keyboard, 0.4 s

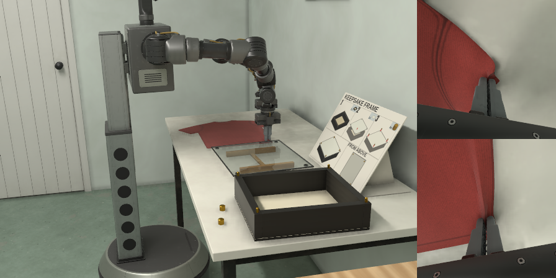R 254 625 2004, 0 100 0, 98 0 18, 4. L 285 624 2311, 1 100 -1, 98 -1 18, 2. Base. Camera 639, -1 29 96, 100 4 0

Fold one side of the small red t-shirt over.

R> a2 x1 L> s1
